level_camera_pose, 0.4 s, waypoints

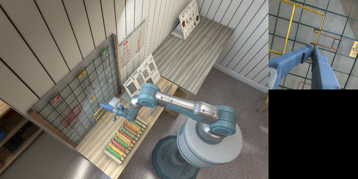R -220 1217 563, -93 9 37, -7 -100 5, 2. Base. Camera 1467, 2 87 50, 100 -2 0
R445804391407509537493400505002 B500500500

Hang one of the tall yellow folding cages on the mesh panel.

R444806392407509537493400505000
